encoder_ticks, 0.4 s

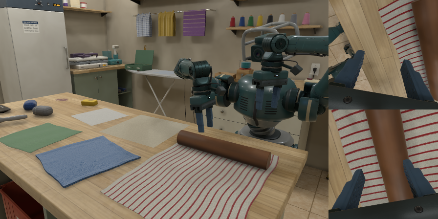R joints 119 18 -107 66 -55 87 -44, 541 -71 88, 1 17 -99, 100 -1 1, 60. L joints 146 20 -124 82 -38 91 -76, 440 109 176, 0 0 -100, 84 -54 0, 57. Torso joints 250. Base. Camera 1305 295 398, -78 -56 -28, -59 81 0
3400,2249,827,2799,1418,3040,1545,60,3708,2275,638,2985,1611,3089,1181,57,250,0,0,2048

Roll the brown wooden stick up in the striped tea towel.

3456,2318,779,2958,1373,3067,1600,43,3640,2294,608,3043,1553,2989,1512,40,250,0,0,2048
